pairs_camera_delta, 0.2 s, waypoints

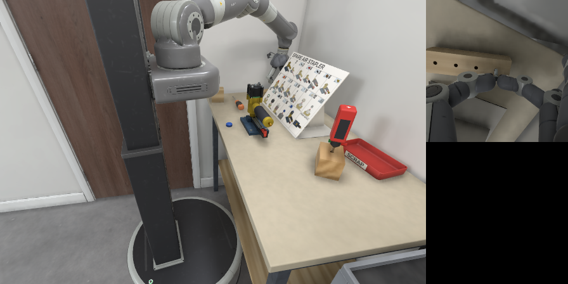R 378 -358 1286, -4 79 62, 86 -29 43, 1, tips 0 -14 158, 30 101 174, 0 10 160, -30 101 174. Base. Camera 1295, -1 -84 -54

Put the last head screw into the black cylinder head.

position x=-1 y=-23 z=-15 rotation rx=-0.2 ry=+0.2 rz=-0.4 grip=-1 thumb thumb_x=+0 thumb_y=+5 thumb_z=-3 index index_x=+0 index_y=-3 index_z=+1 middle middle_x=+0 middle_y=-8 middle_z=-4 ring ring_x=+0 ring_y=-7 ring_z=+3 | base forward=+1 left=+0 turn_left=+0.0
